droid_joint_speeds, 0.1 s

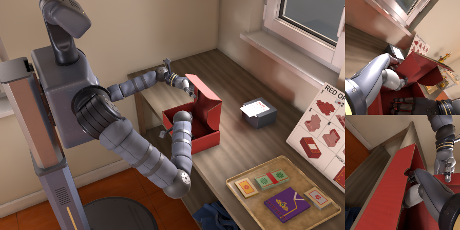R joints 33 30 -62 105 37 -50 -30, 482 -9 775, 44 -3 -90, 11 99 2, 88, tips 11 -5 125, 17 98 125, 4 98 125, -12 100 122, -28 98 106. L joints 17 14 -9 87 85 -55 15, 567 61 907, -11 -97 -21, -99 11 0, 15, tips 15 -32 123, 21 -61 124, 4 -62 124, -12 -63 122, -28 -61 110. Torso joints 686. Base. Camera -63 -1022 1808, 33 71 -63, 89 -45 -5

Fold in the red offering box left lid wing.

[0.00, 0.00, 0.00, 0.00, 0.00, 0.00, 0.00, 0.11, 0.000, 0.000, 0.000, 0.000, 0.000, 0.000, 0.000, 0.000, 0.000, 0.000, 0.000, 0.000, 0.000, 0.000, 0.000, 0.28, -0.05, -0.03, -0.29, 0.00, -0.03, -0.02, 0.83, -0.001, 0.027, 0.000, 0.000, -0.015, 0.000, 0.000, 0.000, 0.000, 0.000, 0.000, 0.000, 0.000, 0.000, 0.000, 0.000, 0.000, 0.000, 0.00]
